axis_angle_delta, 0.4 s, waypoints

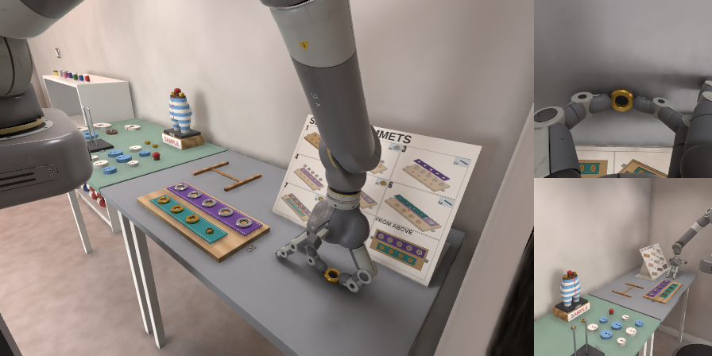R 509 -294 7, 0 0 -100, -11 99 0, 29, tips 0 -28 157, 30 117 164, 0 24 159, -30 118 163. Camera 108 -553 435, 59 70 -41, 77 -64 1

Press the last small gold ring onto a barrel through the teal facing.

position: -0.5 1.0 3.5; rotation: 0.00 -0.01 1.00 3.3; gripper: 1.4; thumb: 0.0 0.3 -0.1; index: 0.0 -0.3 0.1; middle: 0.0 -0.2 -0.1; ring: 0.0 -0.7 0.5
